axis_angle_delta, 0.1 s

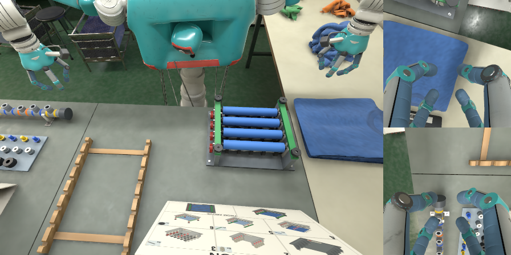R 301 -443 1001, 1 0 -100, 63 -78 0, 38, tips 0 -26 123, 26 0 123, 0 26 123, -25 0 123. L 307 437 1001, 1 -1 -100, -59 -81 0, 37, tips 0 26 124, 26 0 123, 0 -25 123, -25 0 123. Base. Camera 787 -21 1417, -56 0 -83, 5 100 -3

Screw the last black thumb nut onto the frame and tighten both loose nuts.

done
